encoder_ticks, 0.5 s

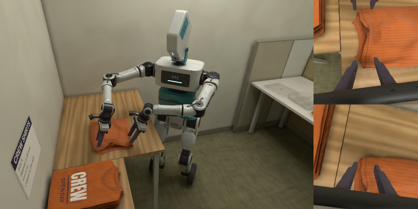R joints 85 40 -93 72 -110 83 86, 604 -354 856, 17 -26 -95, -79 -62 3, 50. L joints 77 -2 -87 71 -104 63 23, 492 -181 856, 14 -43 -89, -78 -61 17, 50. Torso joints 341. Base. Camera 1445 336 1771, -80 -29 -52, -35 94 2
3013,2507,988,2868,796,2991,3024,50,2920,2024,1064,2859,861,2763,2314,50,341,0,0,2048

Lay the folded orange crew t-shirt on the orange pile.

3012,2528,989,2885,795,2994,3034,50,2918,2012,1064,2850,861,2758,2308,50,341,0,0,2048
